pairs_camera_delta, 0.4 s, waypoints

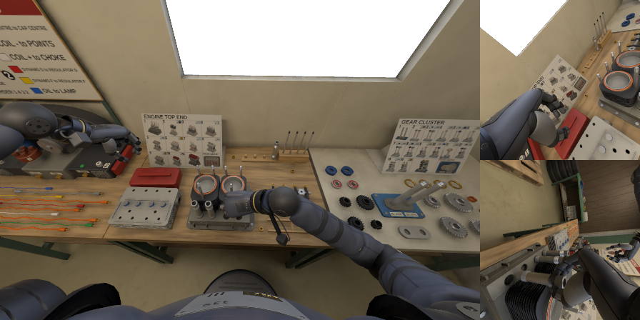R -23 155 564, -18 8 98, -95 23 -19, 18, tips 15 28 124, 24 62 125, 7 61 125, -10 43 56, -22 42 51. L -359 -17 524, 0 65 76, -44 68 -58, 24, tips 15 -27 124, 24 -67 125, 6 -67 125, -10 -40 66, -22 -39 59. Base. Head 2 49. Camera 739, 0 -65 -76

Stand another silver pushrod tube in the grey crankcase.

R: position x=-33 y=-1 z=+8 rotation rx=+0.2 ry=-0.4 rz=-0.3 grip=-15 thumb thumb_x=+1 thumb_y=+12 thumb_z=-3 index index_x=-1 index_y=-6 index_z=-2 middle middle_x=+0 middle_y=-5 middle_z=-2 ring ring_x=+0 ring_y=+0 ring_z=+0 little little_x=+1 little_y=-1 little_z=+0 | L: position x=+0 y=+0 z=+0 rotation rx=+0.1 ry=+0.4 rz=+0.5 thumb thumb_x=+0 thumb_y=+0 thumb_z=+0 index index_x=+0 index_y=+0 index_z=+0 middle middle_x=+0 middle_y=+1 middle_z=+0 ring ring_x=+0 ring_y=+0 ring_z=+0 little little_x=+0 little_y=+0 little_z=+0 | base forward=+0 left=+0 turn_left=+0.0
